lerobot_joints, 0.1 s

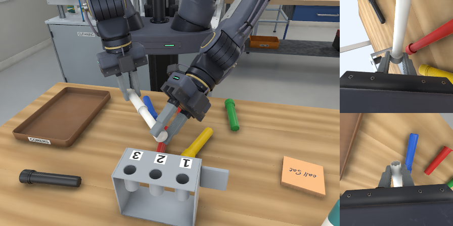R joints -25 58 -11 78 -3 46 -9, 551 -12 74, 4 14 -99, -50 86 10, 21. L joints 22 68 34 75 -12 6 24, 710 83 72, 62 -54 -57, -30 51 -81, 26. Torso joints 532. Camera 1077 134 389, -81 -7 -58, -7 100 -2
{"right_j1.pos": -24.5, "right_j2.pos": 58.0, "right_j3.pos": -11.4, "right_j4.pos": 78.3, "right_j5.pos": -3.4, "right_j6.pos": 45.8, "right_j7.pos": -9.3, "right_grip.pos": 19, "left_j1.pos": 22.4, "left_j2.pos": 68.0, "left_j3.pos": 33.5, "left_j4.pos": 75.2, "left_j5.pos": -12.3, "left_j6.pos": 6.1, "left_j7.pos": 24.0, "left_grip.pos": 24, "t1.pos": 532.4}

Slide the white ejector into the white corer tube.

{"right_j1.pos": -24.5, "right_j2.pos": 57.9, "right_j3.pos": -11.4, "right_j4.pos": 78.4, "right_j5.pos": -3.4, "right_j6.pos": 45.7, "right_j7.pos": -9.3, "right_grip.pos": 0, "left_j1.pos": 22.3, "left_j2.pos": 67.4, "left_j3.pos": 33.1, "left_j4.pos": 77.0, "left_j5.pos": -12.1, "left_j6.pos": 4.7, "left_j7.pos": 24.3, "left_grip.pos": 0, "t1.pos": 532.4}
